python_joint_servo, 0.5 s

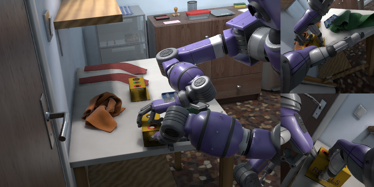R joints 110 33 -89 123 12 -110 100, 564 -108 821, 42 -17 -89, 82 -35 45, 49, tips 15 0 124, 20 35 69, 4 91 126, -12 94 122. L joints 100 21 -57 75 88 -82 -54, 564 4 767, 2 1 -100, 16 99 1, 65, tips 123 -19 41, 21 -42 64, 4 -157 97, -18 -149 93. Torso joints 262. Base. Camera 984 797 1432, -35 -83 -43, -90 43 -8
right.servo_j([1.913, 0.581, -1.547, 2.139, 0.205, -1.919, 1.741])
right.gripper.move(0.049)
right.move_thumb(0.015, 0.000, 0.124)
right.move_index(0.020, 0.035, 0.069)
right.move_middle(0.004, 0.091, 0.126)
right.move_ring(-0.012, 0.094, 0.122)
left.servo_j([1.742, 0.359, -0.995, 1.310, 1.544, -1.428, -0.951])
left.gripper.move(0.065)
left.move_thumb(0.123, -0.019, 0.041)
left.move_index(0.021, -0.042, 0.064)
left.move_middle(0.004, -0.157, 0.097)
left.move_ring(-0.018, -0.149, 0.093)
torso.move(0.262)
base.move(0.000, 0.000, 0.000)

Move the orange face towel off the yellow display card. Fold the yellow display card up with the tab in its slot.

right.servo_j([1.906, 0.575, -1.566, 2.125, 0.185, -1.916, 1.746])
right.gripper.move(0.044)
right.move_thumb(0.016, 0.005, 0.125)
right.move_index(0.021, 0.037, 0.079)
right.move_middle(0.004, 0.090, 0.126)
right.move_ring(-0.013, 0.088, 0.122)
left.servo_j([1.723, 0.362, -0.960, 1.275, 1.588, -1.430, -0.993])
left.gripper.move(0.059)
left.move_middle(0.005, -0.143, 0.113)
left.move_ring(-0.018, -0.146, 0.096)
